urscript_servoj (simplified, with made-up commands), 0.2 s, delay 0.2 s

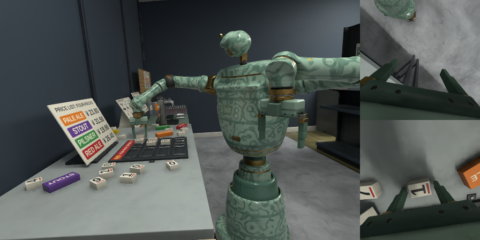R joints -56 117 36 79 129 -73 -31, 491 -512 871, -1 -1 -100, -85 52 0, 68. L joints 116 80 -98 119 135 -117 78, 401 387 1003, 0 -1 -100, 0 100 -1, 110. Torso joints 284. Base. Camera 968 714 1188, -54 -83 -18, -83 55 -7
right: servoj([-0.9703, 2.0401, 0.6300, 1.3869, 2.2459, -1.2826, -0.5467])
right: rq_move(98)
left: servoj([2.0229, 1.4037, -1.7191, 2.0770, 2.3581, -2.0339, 1.3545])
left: rq_move(0)
set_torso([0.284])
set_base([0.000, 0.000, 0.0000])

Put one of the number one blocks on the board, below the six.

right: servoj([-0.9540, 2.0378, 0.6282, 1.3889, 2.2527, -1.3003, -0.5416])
right: rq_move(174)
set_base([0.000, 0.000, -0.0002])
